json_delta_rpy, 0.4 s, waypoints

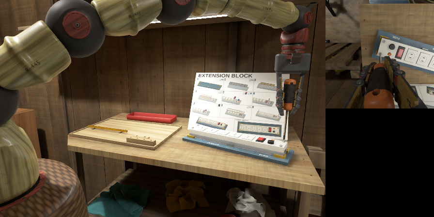R 761 -379 964, 0 0 -100, -35 94 -1, 27. Base. Camera -48 -530 1130, 74 64 -21, 65 -76 -2

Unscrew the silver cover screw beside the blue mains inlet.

{"arm": {"position": {"x": -2.7, "y": -3.7, "z": 0.1}, "rotation": {"roll": 0.5, "pitch": 0.2, "yaw": -53.6}, "grip": 0.00}, "base": {"forward": 0.0, "left": -0.1, "turn_left": 0.0}}
